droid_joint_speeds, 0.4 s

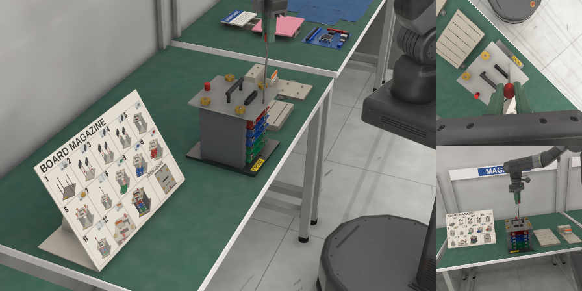R joints -67 27 70 0 83 2, 320 439 1205, 0 0 -100, -90 43 0, 17. Torso joints 537. Base. Camera -606 1736 1906, 54 -63 -55, -76 -65 0

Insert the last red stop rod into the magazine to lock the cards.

[0.00, 0.02, 0.04, 0.00, -0.06, 0.00, 1.00, 0.000, 0.000, 0.000, 0.000]
